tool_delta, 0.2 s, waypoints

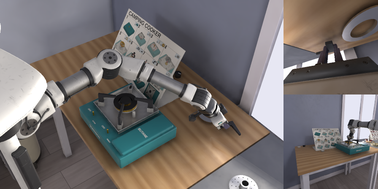R 339 1050 906, 56 81 16, -27 0 96, 19. Base. Camera 1089, 0 70 72, 100 1 0

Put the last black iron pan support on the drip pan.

R577476439488500482481 B500500500
